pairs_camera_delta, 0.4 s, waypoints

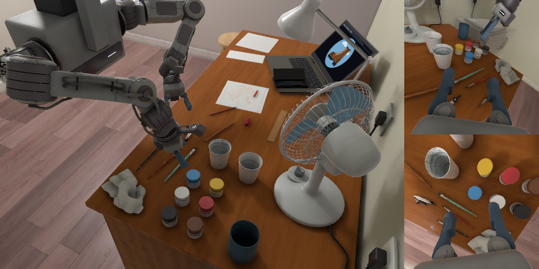R -58 54 819, 29 58 76, 17 75 -64, 60. L -82 -91 980, 23 86 -45, -97 17 -18, 60. Base. Camera 749, 1 -73 -68

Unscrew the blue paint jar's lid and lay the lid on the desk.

R: position x=+30 y=+48 z=+51 rotation rx=-9.0 ry=-8.8 rz=+16.5 | L: position x=-24 y=+53 z=-2 rotation rx=-6.8 ry=-5.2 rz=-6.9 | base forward=+0 left=+0 turn_left=+0.0
